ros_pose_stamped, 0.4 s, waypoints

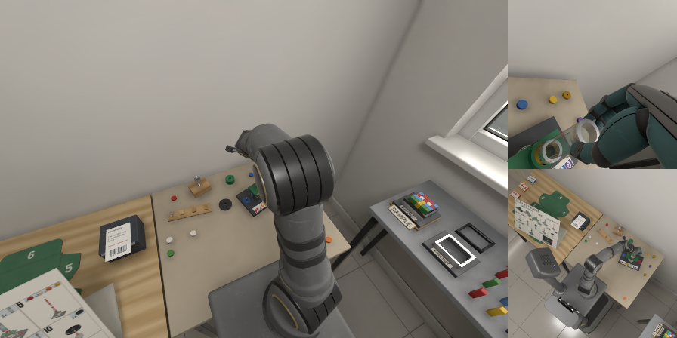R 487 -113 189, 2 1 -100, 57 -82 1, 24, tips 13 20 104, 18 58 105, 3 57 105. Base. Camera 12 127 749, 62 -27 -74, -40 -92 0
pose: {position: {x: 0.4873, y: -0.1130, z: 0.1886}, orientation: {x: -0.954, y: -0.301, z: -0.012, w: 0.000}}
gripper: {position: 0.0242}
thumb: {thumb_x: 0.0132, thumb_y: 0.0204, thumb_z: 0.1044}
index: {index_x: 0.0178, index_y: 0.0577, index_z: 0.1053}
middle: {middle_x: 0.0030, middle_y: 0.0568, middle_z: 0.1052}
base: {forward: 0.0000, left: 0.0000, turn_left: 0.000}

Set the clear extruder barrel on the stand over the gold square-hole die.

pose: {position: {x: 0.4919, y: -0.1176, z: 0.1791}, orientation: {x: -0.953, y: -0.300, z: -0.003, w: 0.037}}
gripper: {position: 0.0095}
thumb: {thumb_x: 0.0142, thumb_y: 0.0391, thumb_z: 0.0990}
index: {index_x: 0.0169, index_y: 0.0461, index_z: 0.1022}
middle: {middle_x: 0.0041, middle_y: 0.0501, middle_z: 0.1034}
base: {forward: 0.0001, left: -0.0001, turn_left: 0.000}
